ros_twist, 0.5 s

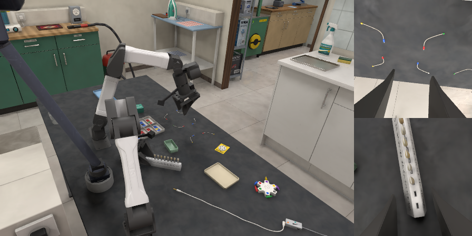R 216 20 21, 40 -36 -84, -64 -77 3, 52. L 446 184 117, 34 1 -94, -2 100 0, 52. Camera -62 -728 727, 40 75 -53, 89 -45 3

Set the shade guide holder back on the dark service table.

right_twist: {linear: {x: 0.050, y: -0.049, z: 0.146}, angular: {x: 0.01, y: 0.00, z: -0.17}}
right_gripper: {position: 0.052}
left_twist: {linear: {x: 0.000, y: 0.000, z: 0.001}, angular: {x: 0.00, y: 0.00, z: 0.00}}
left_gripper: {position: 0.052}
